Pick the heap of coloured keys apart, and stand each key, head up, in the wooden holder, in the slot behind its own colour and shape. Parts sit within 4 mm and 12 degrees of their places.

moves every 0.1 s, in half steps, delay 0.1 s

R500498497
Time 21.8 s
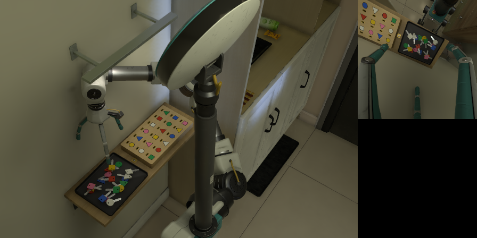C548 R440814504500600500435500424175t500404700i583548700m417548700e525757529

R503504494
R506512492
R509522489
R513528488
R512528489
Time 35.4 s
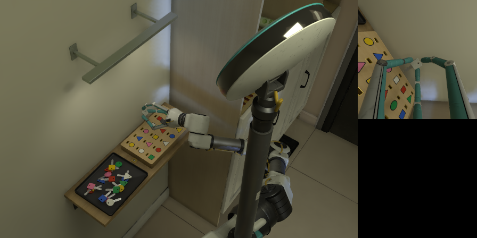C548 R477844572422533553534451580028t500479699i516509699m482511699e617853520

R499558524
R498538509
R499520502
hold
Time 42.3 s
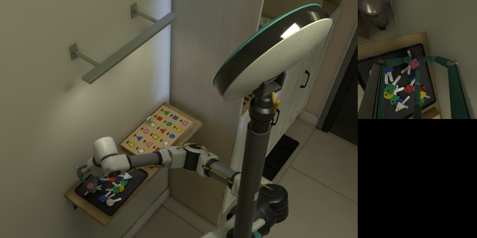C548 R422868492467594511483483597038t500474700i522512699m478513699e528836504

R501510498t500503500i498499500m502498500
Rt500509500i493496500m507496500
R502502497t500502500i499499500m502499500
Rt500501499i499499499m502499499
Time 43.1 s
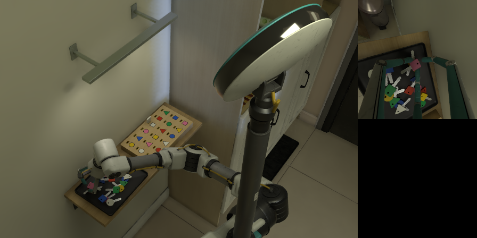C548 R423870492467594511483483597030t500478699i518510699m481512699e529838504

R500476497
R500468497
R500466497
R500468497
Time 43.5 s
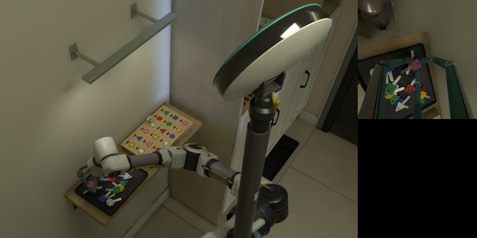C548 R423867492467594511483483597028t500479699i516509699m482512699e528836504

R500476497
R500484497
hold
hold
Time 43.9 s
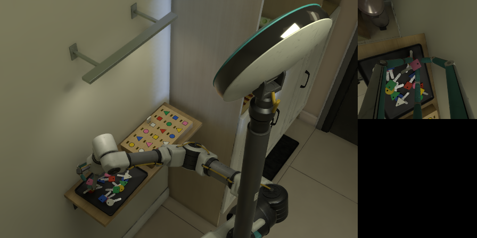C548 R423863492467594511483483597028t500479699i516509699m482512699e527834504

hold
hold
R507494500502486497500
R520490507503468492500
R545484520503438485500e530470537
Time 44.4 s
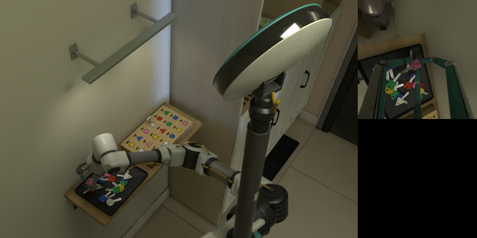C548 R423863492467594510481483597028t500479699i516509699m482512699e527834504

R570482534504414481500e552446561
R592482543503404480500e571440572
R605484547501404481500e587436574
R609486548498410486500e587454564
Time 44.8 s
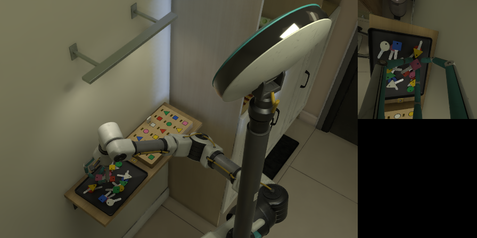C548 R436860497475597499436485575028t500479699i516509699m482512699e539824516

R609490548495416489500e587458557
R611494549494418491500e588466549
R611496549492420494500e587472544
R612500547491418496500e590470539
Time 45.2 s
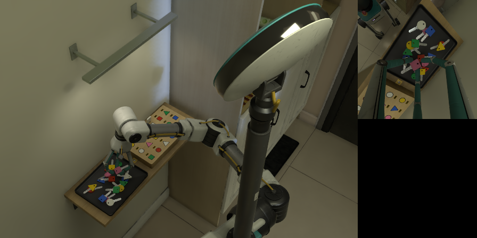C548 R452859504484598488409490541028t500479699i516509699m482512699e550819523

R609502548488416499500e585474533
R608506549486408502500e580472526
R602512547482402504500e567474520
R583518539478400509500e548478513
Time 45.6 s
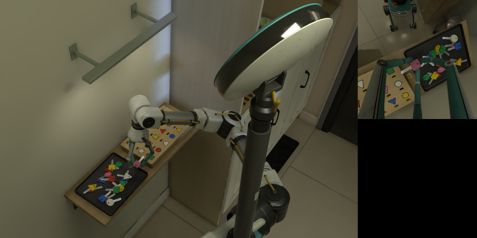C548 R474860513494597475401491486028t500479699i516509699m482512699e568813530

R560524529477406511500e522478507
R534524515484434508500e506484502
R514520505
R504512498
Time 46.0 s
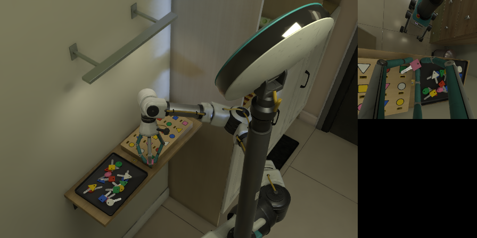C548 R485863517504593464418482446028t500479699i516509699m482512699e572811531

R501506496503496500500
R500502493514500501500
R501500488528500503500
R502498484541500505500
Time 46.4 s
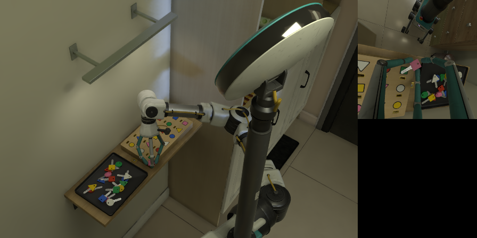C548 R485866517505594465421483441028t500479699i516509699m482512699e572810531

R503498482548500508500
R501500481553500509500
R501502481556500509500
R501502481556500509500
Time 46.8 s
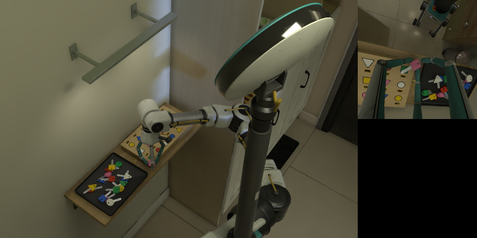C548 R485866517502600490422495438028t500479699i516509699m482512699e575808532

R501504481554500507500
R502504484548500508500e490486497
R501504486542500506500
R500502490528500506500m502498500
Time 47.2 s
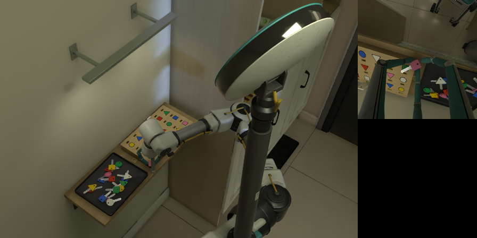C548 R485867517497598522421511439028t500479699i516509699m482511699e573805531

Rt500501500m501499500
Ri500499501m500500501
Rt500504501i497498501m503498501
Rt500504500
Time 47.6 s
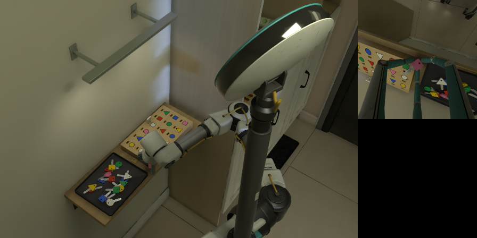C548 R485867517495594534421517441024t500481699i516509700m484509699e572804531

Rt500502499i497498499m503499499
R500496497t500502499i496498499m503498499
R500490497t500502500
R504480505502514511500
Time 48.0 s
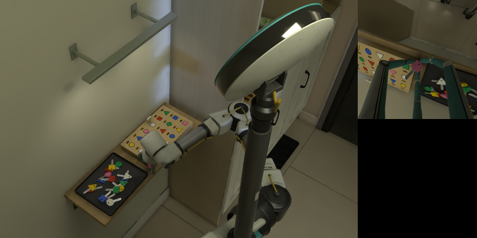C548 R485867517495594534421517441017t500485699i512507699m487507699e572804531

R514466518506538532500
R527458537509562556500m501500500
R541456560506578574500
R551460579501582583500i501500500
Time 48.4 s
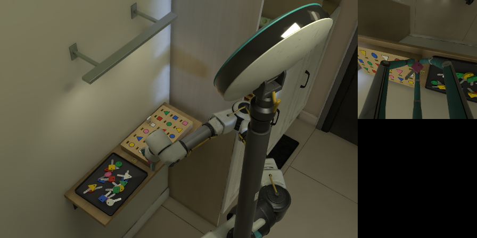C548 R486863520487592538410505456013t500486699i511506699m488506699e578805532

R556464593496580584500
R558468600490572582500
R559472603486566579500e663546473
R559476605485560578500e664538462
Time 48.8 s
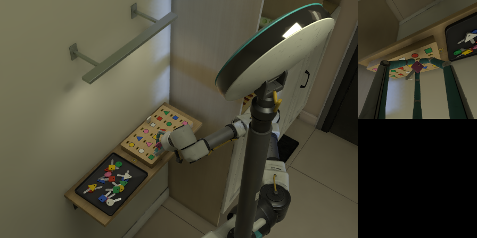C548 R494856536465581548408460501014t500486699i512506699m489507699e603813533

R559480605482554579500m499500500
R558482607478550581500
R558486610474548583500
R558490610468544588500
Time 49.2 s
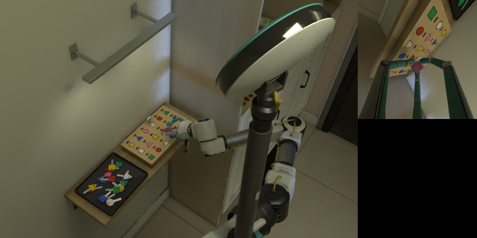C548 R504852557446564555448424538014t500486699i512506699m488507699e635820523

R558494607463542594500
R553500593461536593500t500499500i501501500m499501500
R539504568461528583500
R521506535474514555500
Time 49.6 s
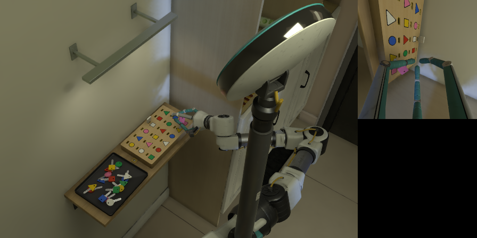C548 R512850574433546559497419559014t500486699i512507699m488507699e649821514

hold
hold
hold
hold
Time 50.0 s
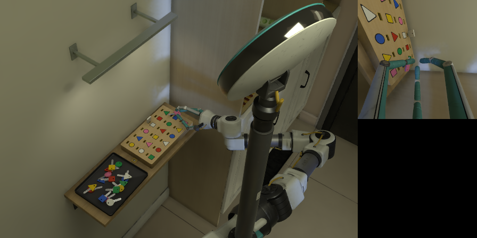C548 R514850579427535558519428567016t500486699i513507699m487507699e654821511

R500492497t500498500i502501500m498501500
R500488497t500492500i507504500m494504500
R500486497t500489500i509505500m491505500
R500486497
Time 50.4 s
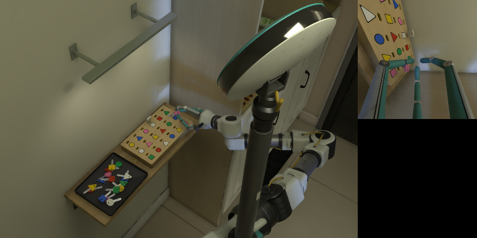C548 R514850579427535558519428567022t500482699i515509699m485509699e654821510

Ri504502500
R500492497
R500494497
hold
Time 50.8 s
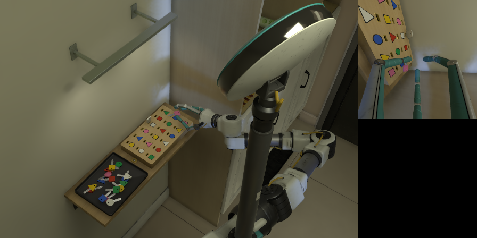C548 R514848579427535558519428567038t500474699i522513699m478513699e654821511

hold
hold
R498492499504496488500
R499490502507490473500
R497488508513480452500
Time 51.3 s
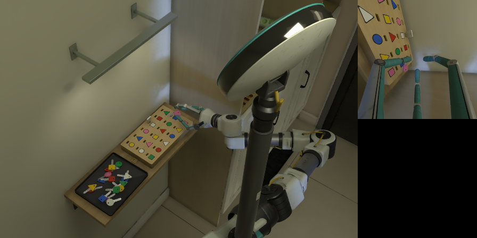C548 R514848579427536558518428567039t500474699i522513699m478513699e654820511

R496492509516472437500
R494496515517460426500
R493502520518450419500
R491508526515442415500
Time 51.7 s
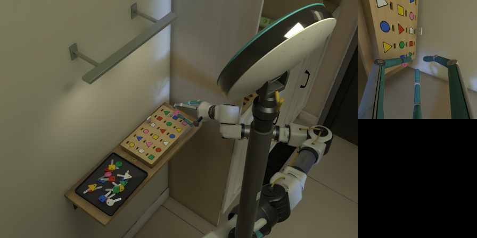C548 R514848581434553552485422561039t500474699i522513699m478513699e648818515

R489512529511434414500
R489516532508430419500
R488518533502424422500
R491520533498420429500e369464547
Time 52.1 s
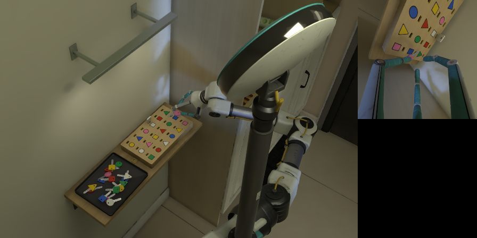C548 R514852586450579536431439539039t500474699i523513699m478513699e632814525

R489520532492418432500e356462541
R490520530489416437500e345462532
R488520526484414444500e332466523
R491518518483426453500
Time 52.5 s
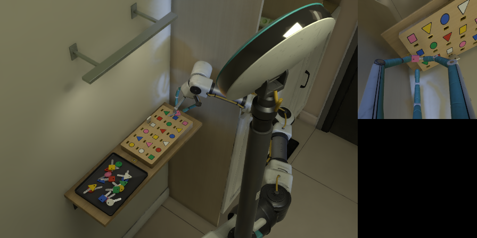C548 R514857591474595514404473500039t500474699i523513699m478513699e609808532

R493514510485442467500
R498508503491464478500
R502504501
R503502500
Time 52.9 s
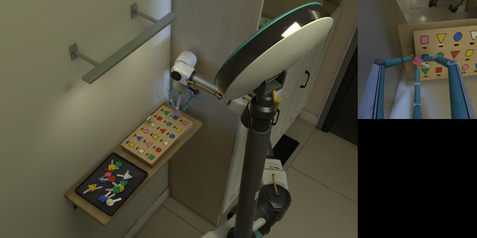C548 R513861593493600499406493466039t500474699i523513699m478513699e587804533

R501500498
hold
hold
R500498497500500500500
hold
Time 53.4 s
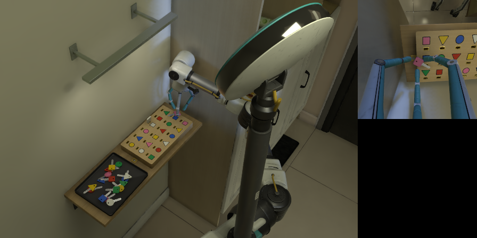C548 R514861593495600498407495463039t500474699i523513699m478513699e585804533

hold
R501498496
R501504496
R500510497
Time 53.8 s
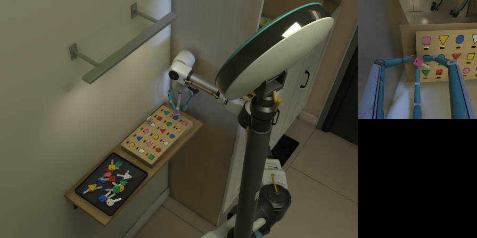C548 R514862593495600498407495463039t500474699i523513699m478513699e585805533

R500516497
R500518497
R500514497
Rt500502500i498499500m502499500
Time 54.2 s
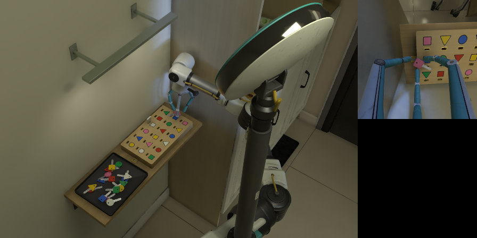C548 R514865593495600498407495463039t500474699i523513699m478513699e586806533

R498502496t500508500i493496500m507496500
R496498495t500503500i498499500m501500500
Rt500501500i497499500m502499500
hold
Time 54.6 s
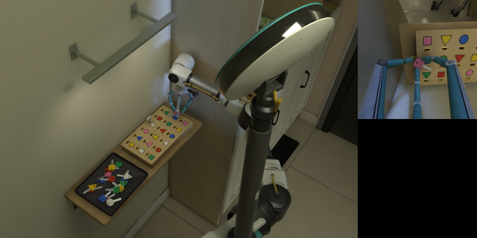C548 R513866593495600498407495463031t500478699i519511699m481511699e585806533

Rt500502499i496499499m504498499
hold
R501494496t500502500
R501490496
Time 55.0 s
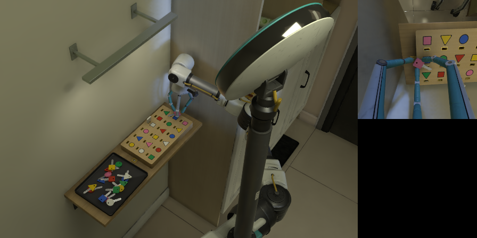C548 R513866593495600498407495463028t500480698i518510699m482510699e585806533

R501482496m503499500
R501474496
R500468497
R500464497
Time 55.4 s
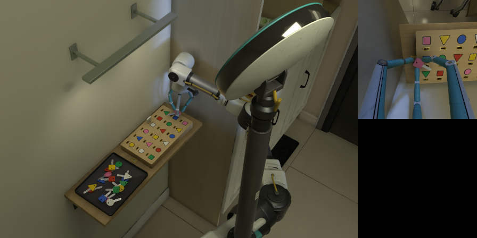C548 R513863593495600498407495463028t500481699i518510699m482510700e585806533

R500468497
R501476496
R501484496
hold
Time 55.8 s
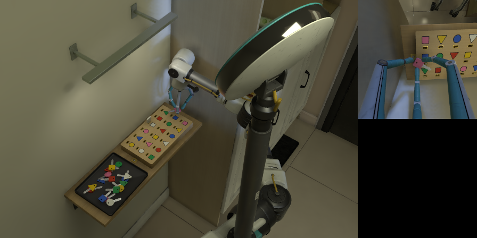C548 R513859593495600498407495463028t500481699i518510699m482510700e584804533

hold
hold
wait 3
R494492481503486500500
R487488463506470499500
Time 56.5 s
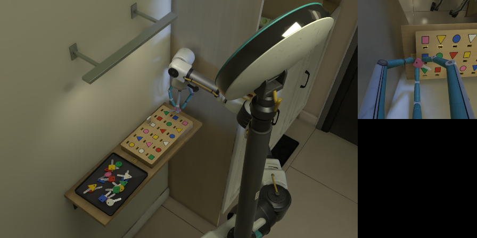C548 R513858593495600498407495463028t500481699i518510699m482510700e584803533

R475486432510452500500e528498503
R464488404510440500500e533500502
R456492384511436498500e529502501
R454496377510440497500e520504500
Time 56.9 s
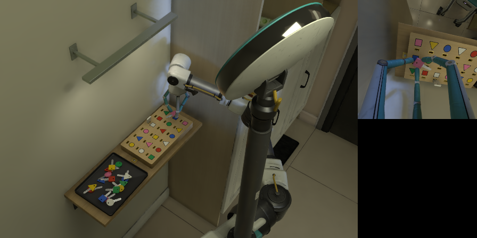C548 R509856582495600502421498439028t500481699i518510699m482510700e589803533

R451498375510444497500
R452502376507448498500
R451504375507450498500
R452506376506452495500
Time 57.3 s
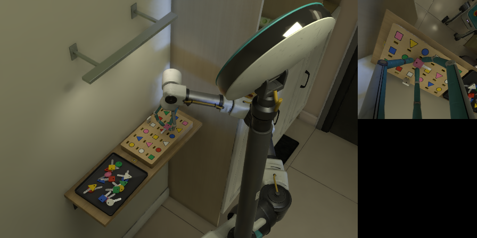C548 R501857562496600507445503416028t500481699i518510699m482510700e591803533

R451506375506452495500
R451510375506450495500e464500498
R452514376508446493500e460500498
R454518380510440493500e454500496
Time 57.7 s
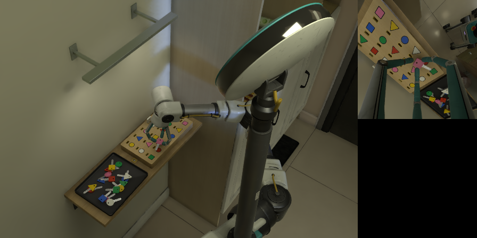C548 R492858541496599510472509405028t500481699i518510699m482510700e586804533

R457524389512430491500e448504494
R463530406511426488500
R476530435507444490500
R488526466504470495500
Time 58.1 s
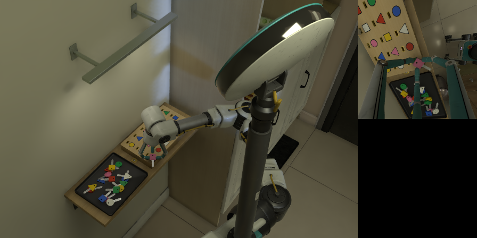C548 R485863523497599516515516403028t500481699i518510699m482510700e575804532

R497516488
hold
R501502498
hold
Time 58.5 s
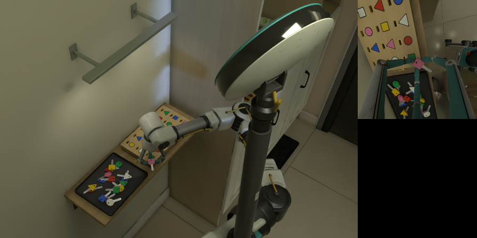C548 R485866522497599516520516403028t500481699i518510699m481509700e575806532

hold
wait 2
R500494497
R502488501503498502500
R511478513512488514500
